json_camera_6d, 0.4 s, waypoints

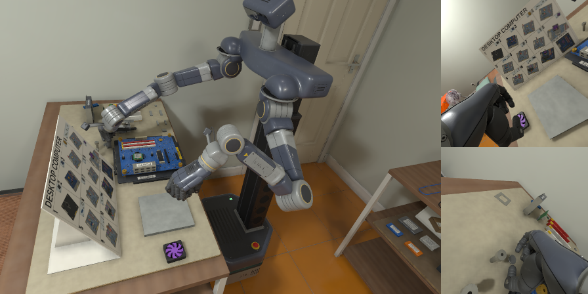R -523 -12 1242, -13 80 58, -57 -54 61, 17, tips 17 24 106, 17 70 108, 6 43 74, -10 40 66, -22 39 60. L -112 148 827, -14 80 58, 93 -10 36, 10, tips 18 -29 107, 17 -64 108, 6 -44 74, -10 -40 66, -22 -39 59. Base. Camera 797, 14 -80 -58
{"right": {"position": [-0.523, -0.012, 1.242], "rotation": [-0.808, 0.255, -0.531, -0.574, -0.543, 0.613], "gripper": 0.017, "thumb": [0.017, 0.024, 0.106], "index": [0.017, 0.070, 0.108], "middle": [0.006, 0.043, 0.074], "ring": [-0.010, 0.040, 0.066], "little": [-0.022, 0.039, 0.060]}, "left": {"position": [-0.112, 0.148, 0.827], "rotation": [-0.351, -0.588, 0.728, 0.926, -0.103, 0.363], "gripper": 0.010, "thumb": [0.018, -0.029, 0.107], "index": [0.017, -0.064, 0.108], "middle": [0.006, -0.044, 0.074], "ring": [-0.010, -0.040, 0.066], "little": [-0.022, -0.039, 0.059]}, "base": [0.000, 0.000, 0.000]}

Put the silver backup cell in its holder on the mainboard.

{"right": {"position": [-0.524, -0.006, 1.246], "rotation": [-0.808, 0.254, -0.532, -0.574, -0.543, 0.613], "gripper": 0.017, "thumb": [0.017, 0.024, 0.106], "index": [0.017, 0.069, 0.107], "middle": [0.006, 0.043, 0.074], "ring": [-0.010, 0.040, 0.066], "little": [-0.021, 0.039, 0.060]}, "left": {"position": [-0.113, 0.148, 0.827], "rotation": [-0.351, -0.588, 0.729, 0.926, -0.103, 0.363], "gripper": 0.010, "thumb": [0.018, -0.029, 0.107], "index": [0.017, -0.064, 0.108], "middle": [0.006, -0.044, 0.074], "ring": [-0.010, -0.040, 0.066], "little": [-0.021, -0.039, 0.059]}, "base": [0.000, 0.000, 0.000]}
